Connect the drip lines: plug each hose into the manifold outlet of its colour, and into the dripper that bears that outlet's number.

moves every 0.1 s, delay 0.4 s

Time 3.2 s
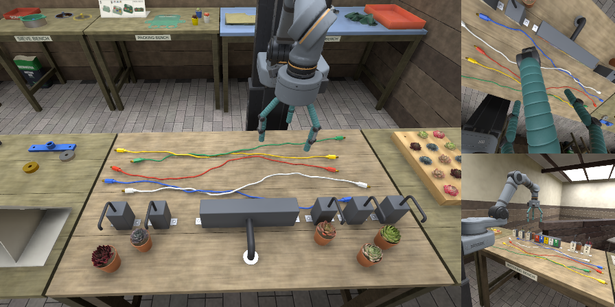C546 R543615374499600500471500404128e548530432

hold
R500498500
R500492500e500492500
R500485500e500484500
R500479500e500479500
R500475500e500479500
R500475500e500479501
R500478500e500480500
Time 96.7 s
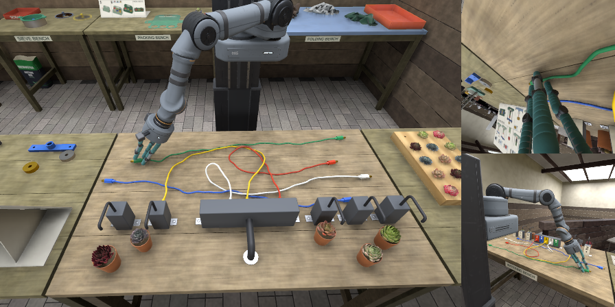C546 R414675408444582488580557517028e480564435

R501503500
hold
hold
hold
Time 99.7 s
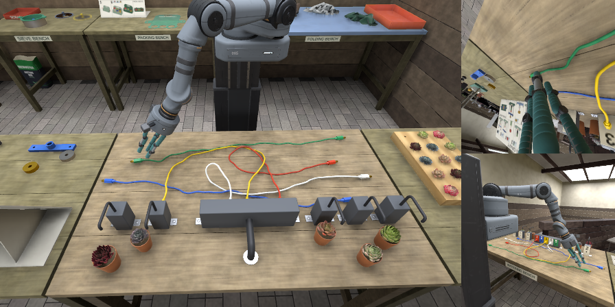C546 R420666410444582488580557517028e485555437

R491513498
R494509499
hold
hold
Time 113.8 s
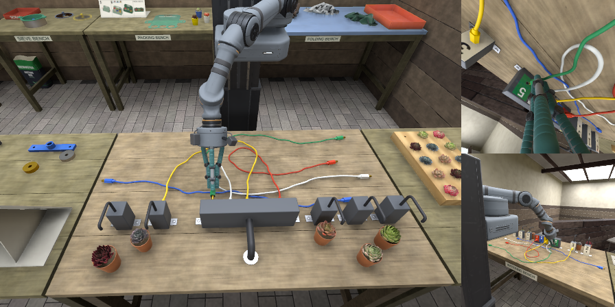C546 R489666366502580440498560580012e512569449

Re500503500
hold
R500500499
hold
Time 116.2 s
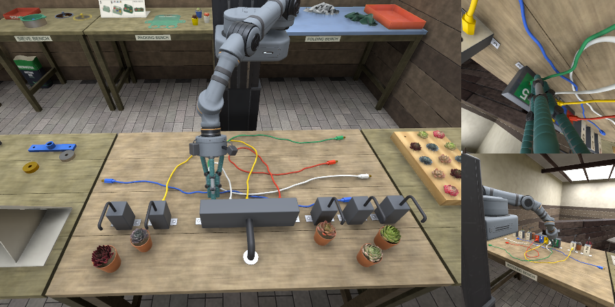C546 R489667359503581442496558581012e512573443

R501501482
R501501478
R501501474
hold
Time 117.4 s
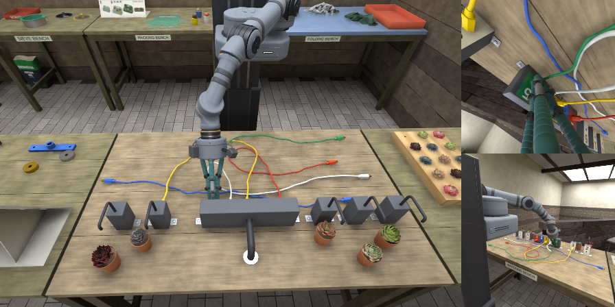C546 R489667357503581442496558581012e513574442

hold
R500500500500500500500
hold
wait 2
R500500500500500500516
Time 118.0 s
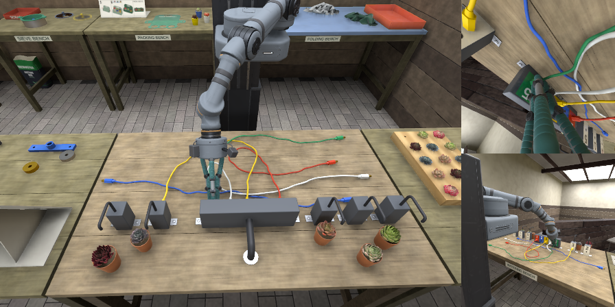C546 R489667357503580441496559580012e513575443

hold
hold
hold
hold
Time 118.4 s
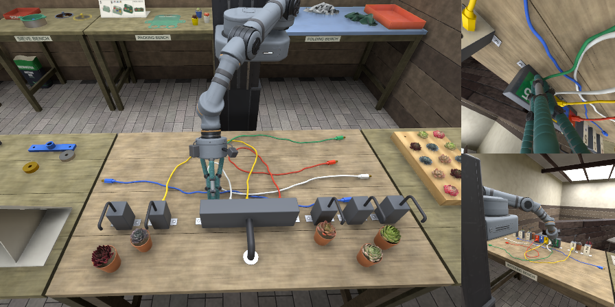C546 R489667357503580441496560580013e513575443

hold
R500498503
R499494508501500500500
R496489512501502500500
R488484513500505500500
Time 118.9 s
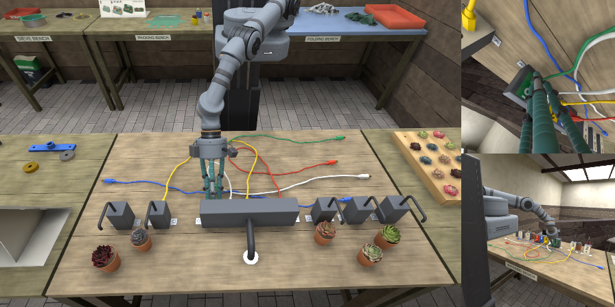C546 R489667357503580441496559580028e513575443

R479483511500510500500
R472487507501515500500
R469493503501517499500
R466496500500518500500
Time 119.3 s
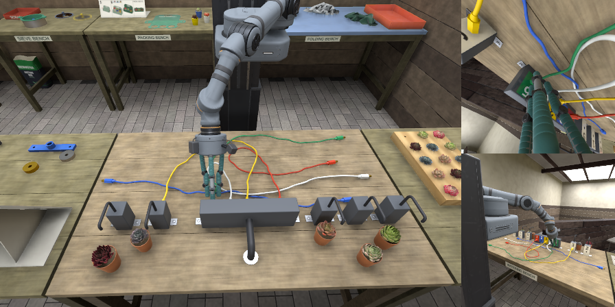C546 R488663361502581441497559581028e512570447

R465498500500519500500
R466498500500519500500
R466500501501519500500
R466500501501519500500
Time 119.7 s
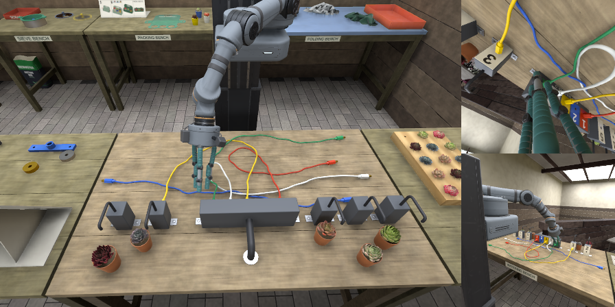C546 R475658363489581442516559579028e510564445

R466500503500519500500
R466499505500519500500
R466499507500519500500
R467500508501519500500
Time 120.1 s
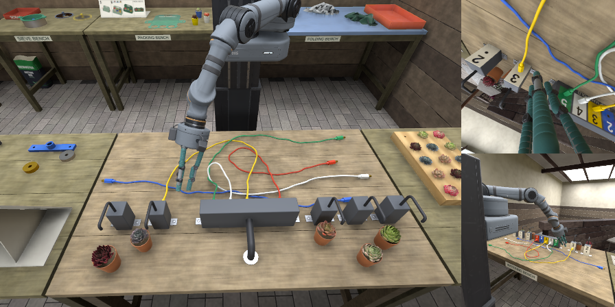C546 R460658363473581448538558572028e506558435

R468500510501518500500
R468499512500518500500
R468499514500519500500
R469499515500519500500
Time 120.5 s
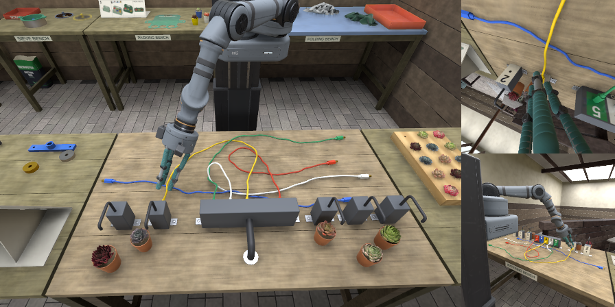C546 R445658364460581458557558558028e498553424

R469501515500519500500
R470501515500519500500
R470501516501518500500
R470502516501518500500
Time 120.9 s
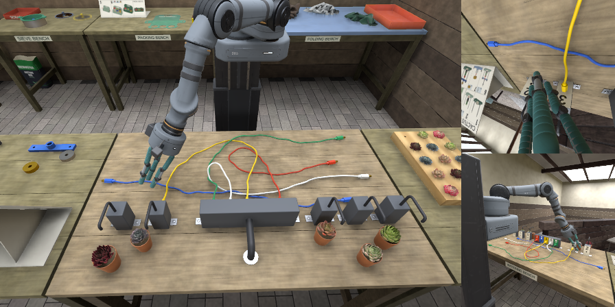C546 R431657369450581471571558540028e488549416

R470505515500519500500
R470508513500518500500
R472511512500515500500
R476513509500509500500
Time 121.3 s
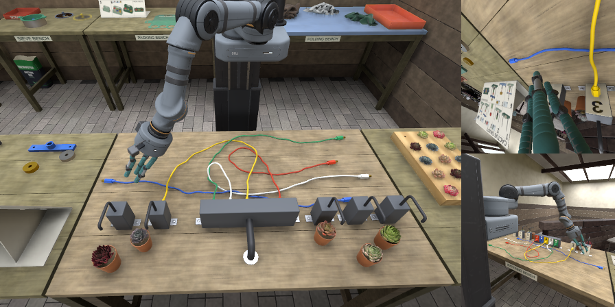C546 R418658375444582487579558519028e478549411

R482514505499504500500
R489512501499501500500
R494508500
R497503499
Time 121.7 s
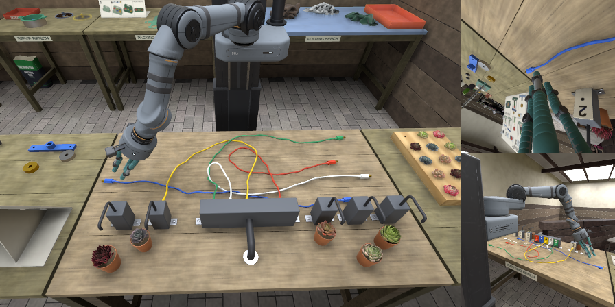C546 R405662381443582501582558499028e467555408

hold
hold
R496506501
R491513501500499500500
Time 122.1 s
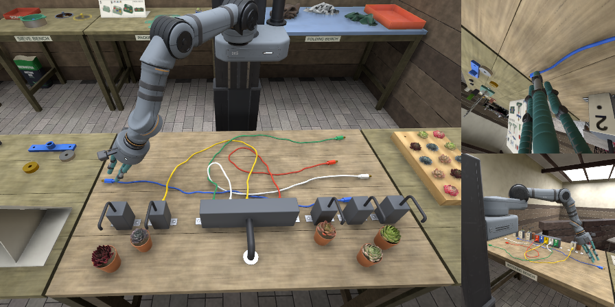C546 R400666381443582502582557497028e464559409

R488517501
R488516501
R491513501
R495508500
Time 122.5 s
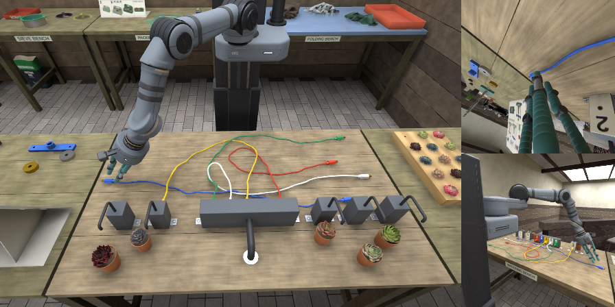C546 R399668381443582502582557498028e463562409

R498504499
R499501500
hold
hold
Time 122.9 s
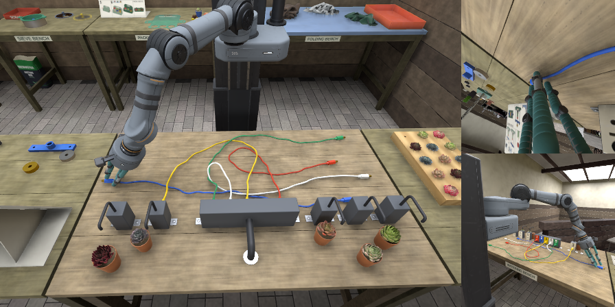C546 R395674382443582502582557498028e460568410

R499502500500500500472
hold
R499503499
hold
hold
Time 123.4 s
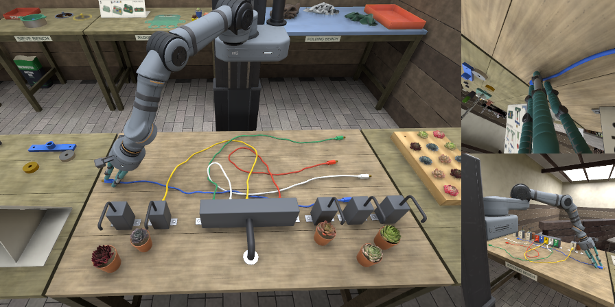C546 R395675381443582502582557498028e460569410

hold
hold
hold
hold
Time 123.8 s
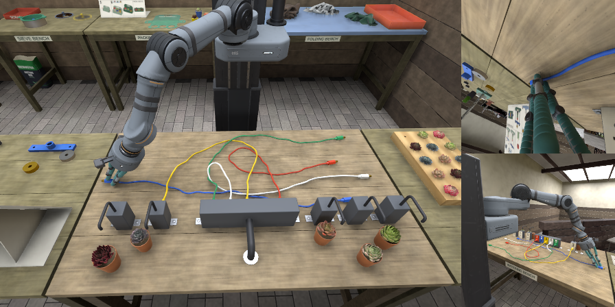C546 R394675381442582502582558498015e460569410

R501498500
R501493500
R500487500
R500485500
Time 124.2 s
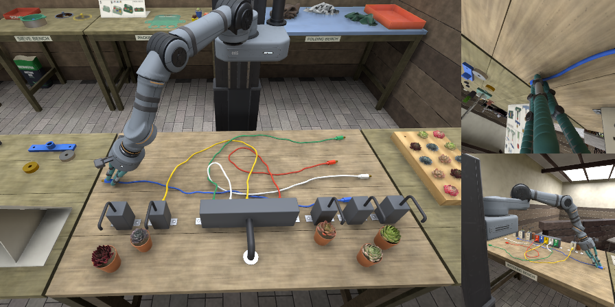C546 R394675381442582502582558498013e460569410

R500488500
R500492500
hold
hold
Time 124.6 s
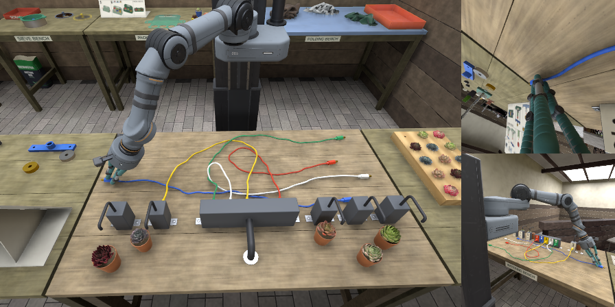C546 R394671381443582501582557498013e460564410

R500499500
R500499500
R500499500
R501493500
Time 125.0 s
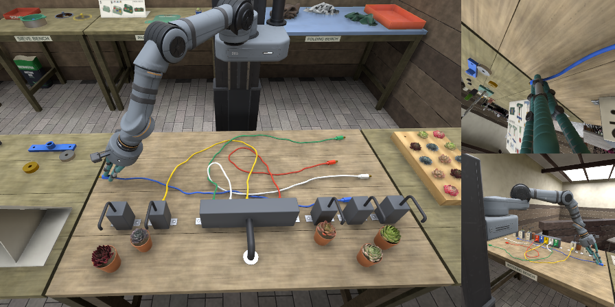C546 R394668381443582502582557498013e460562410

R501486500500498500500
R501481499500493500500
R501480499500487500500
R503482499500483500500
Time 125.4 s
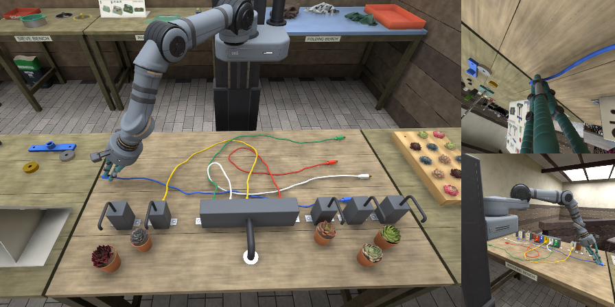C546 R394668381443582502582557498013e460561410

R504484498500482500500
R505484497500481500500
R506485497500481500500
R509487497500482500500
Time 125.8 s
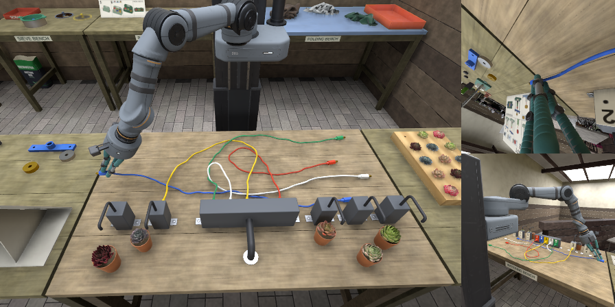C546 R395660381443582493581558509013e461551414

R511488496500482501500
R513492494499481501500
R515498494499481500500
R515503495500482500500
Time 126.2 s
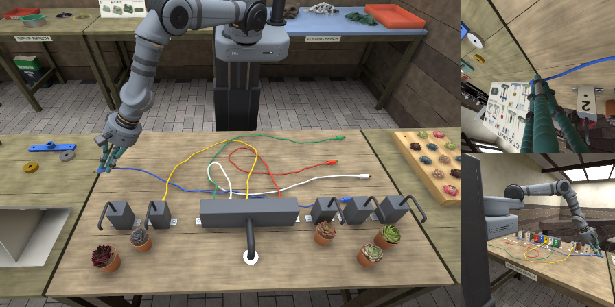C546 R397653380447582477575558532013e465546422

R514505494500482500500
R514508494500481500500
R514509493499481501500
R513509493499481501500
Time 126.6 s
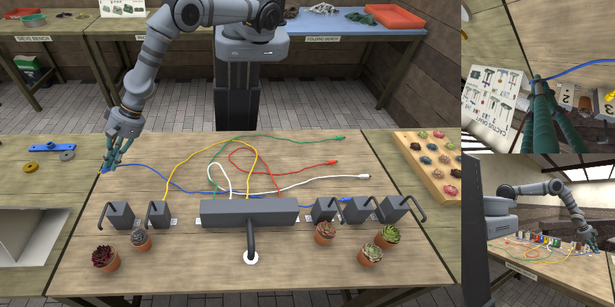C546 R404651377455581463563558551013e472551430

R512509492499481500500
R511511492499481500500
R509512491499482500500
R508512490500481500500
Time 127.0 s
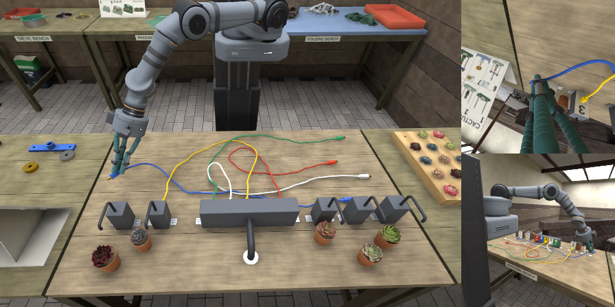C546 R410654375467581451546559567013e474560436

R506512490500481500500
R503513490499482500500
R502513489499482500500
R501512486499485500500
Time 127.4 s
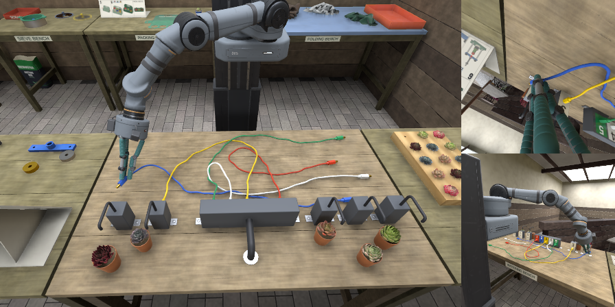C546 R415659371482580443525559576013e470568437

R500512483499490500500
R500508485500495500500
R500503490e508530499
R500500495e513531503
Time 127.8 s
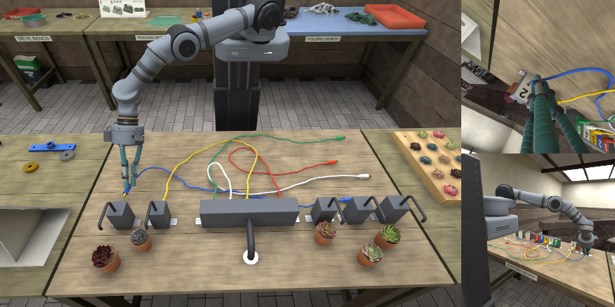C546 R417664367498580441503559580013e462575434

R502500498
R499499499499500500500
hold
hold
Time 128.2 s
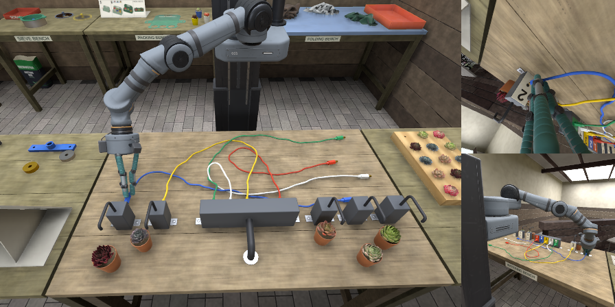C546 R417667361502581441498559581013e462585433

R501500500
hold
hold
R500499498501499500500
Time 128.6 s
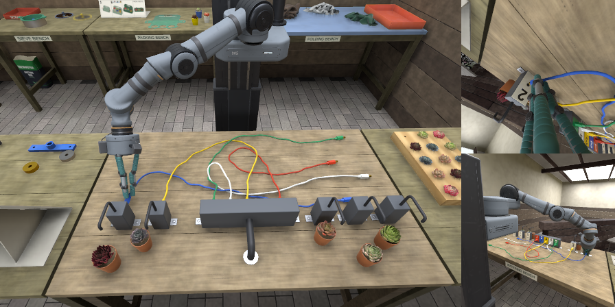C546 R417667361502580440498560580013e462586433

R501499496501498500500
R501499495
R501500495
R500499496
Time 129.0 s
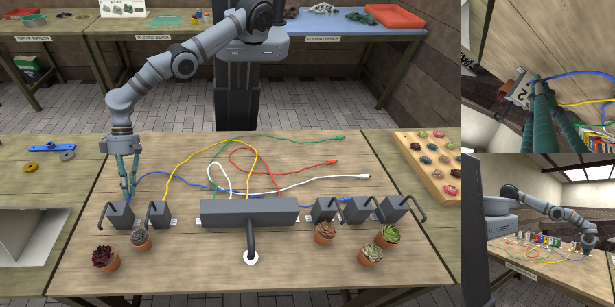C546 R417667361502580440497560580013e462586432

R500500495
R501500494
R501500494
hold
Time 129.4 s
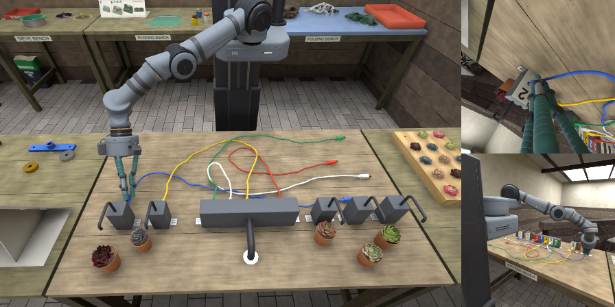C546 R417667359503581441496559580013e462585431

hold
R502500492
R502500488
R503501485
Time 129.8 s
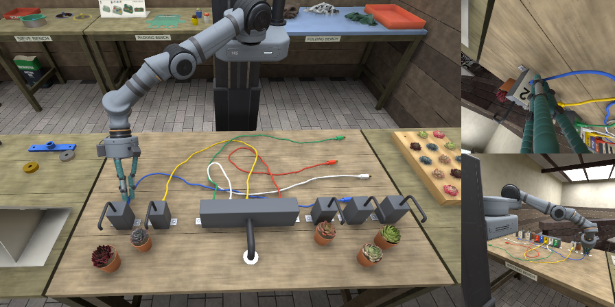C546 R417667357503581441496559581013e461585430

R503502483
R504501481
R504501477
R505502473
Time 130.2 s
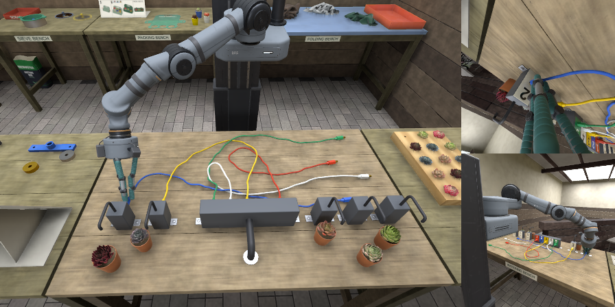C546 R417667356503581442496558581013e461585429

R505502472
hold
hold
R504502482
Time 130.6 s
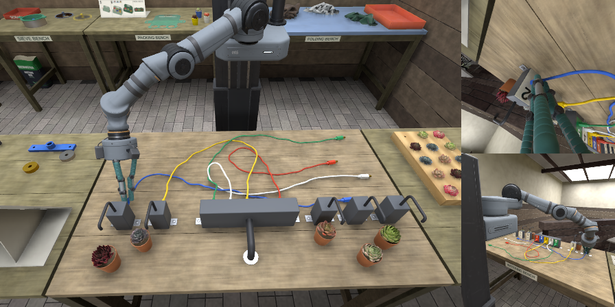C546 R417667355503582443496557582013e460584427

R503502491
R502502497
R502502502
R502502503
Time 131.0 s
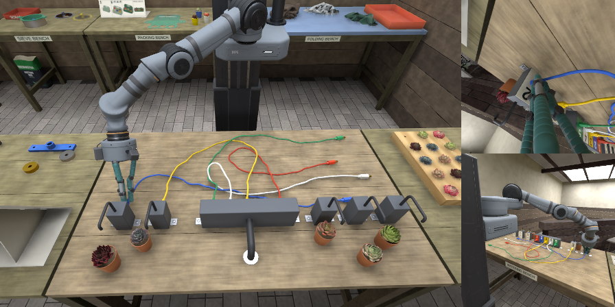C546 R417667355503582443496557582013e460584427

hold
hold
R500500500500500500500
hold
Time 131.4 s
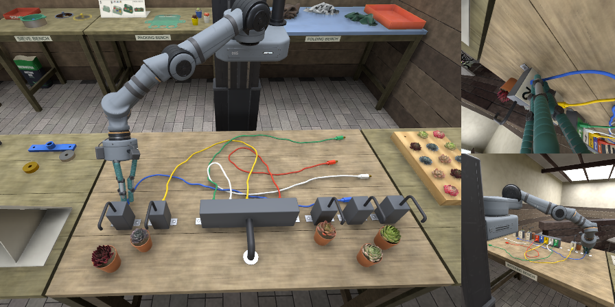C546 R417667355502580440496560580013e461585429

hold
hold
R500500501500500500515
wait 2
R500500499
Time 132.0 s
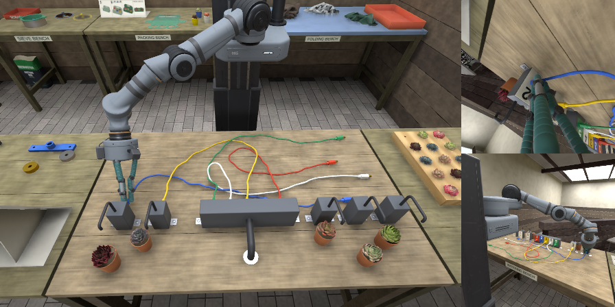C546 R417667355502580440496560580013e461586429

hold
R501496504501500500500
R502491510
R510486513500499500500
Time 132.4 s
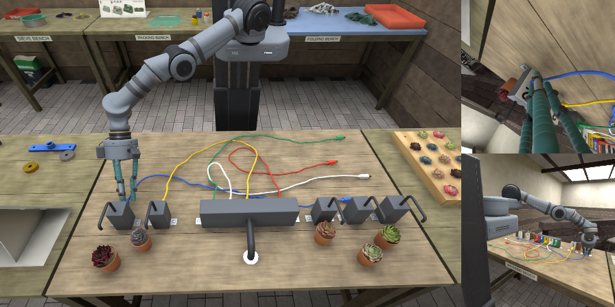C546 R417667355502580440496560580028e461586429

R521484512500497500500
R534486508501494500500e527495508
R544490504501491500500
R552495502501488500500
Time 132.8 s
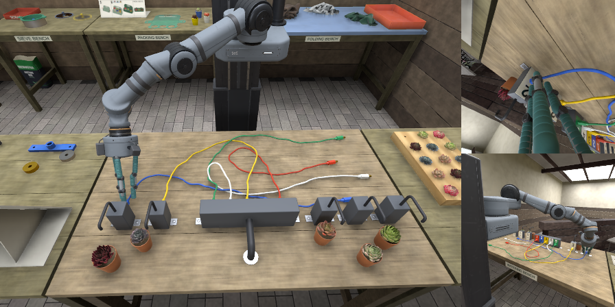C546 R419663358503580440496560580028e464583431

R556497500500486499500e529498506
R558498498500485499500e528502504
R557499497501485500500
R557500496501485500500
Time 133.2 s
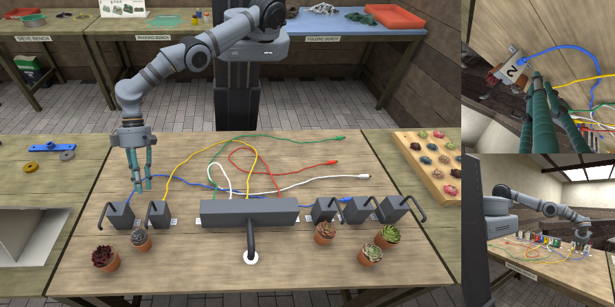C546 R436659362509581441486559579028e476580435

R557501497501485499500
R556500497500485499500
R556500497500485500500
R557500497501485500500
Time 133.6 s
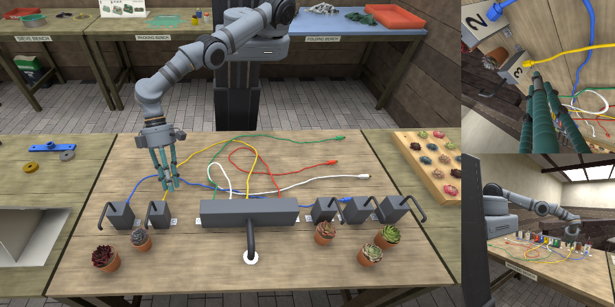C546 R461658362521581445469559575028e489580438

R557499497501486500500
R556500497500486500500
R555500498500485499500
R556500498501485499500e523502495
